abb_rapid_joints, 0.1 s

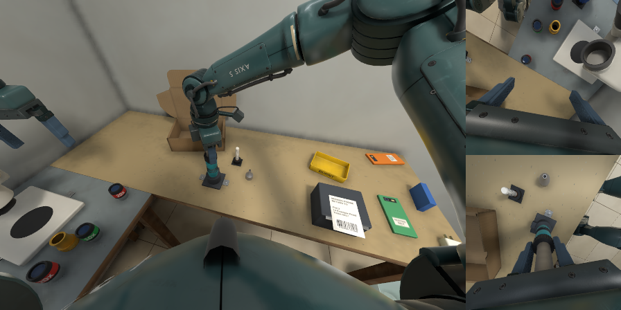R joints 121 -4 -128 81 -48 62 136, 451 48 135, -1 0 -100, -95 -30 1, 39. L joints -21 116 24 98 114 -88 18, 409 431 242, 0 0 -100, 0 100 0, 110. Torso joints 312. Base. Head -3 46. Camera 111 -4 481, 70 -3 -72, -5 -100 0
T_ROB_R: MoveAbsJ [120.7,-4.5,-127.6,81.4,-47.6,61.9,136.2], vmax, fine, tool0;
T_ROB_R: g_MoveTo 38.9;
T_ROB_L: MoveAbsJ [-20.7,115.5,24.5,98.3,113.7,-88.3,17.9], vmax, fine, tool0;
T_ROB_L: g_MoveTo 110.0;
Set_torso [311.5];
Set_base [0.0,0.0,0.0];
Set_head [-2.8,45.7];

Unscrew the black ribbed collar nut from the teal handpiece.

T_ROB_R: MoveAbsJ [117.9,-2.1,-123.4,82.0,-53.1,64.5,112.7], vmax, fine, tool0;
T_ROB_R: g_MoveTo 28.9;
T_ROB_L: MoveAbsJ [-20.5,115.4,24.4,98.5,113.7,-88.3,18.0], vmax, fine, tool0;
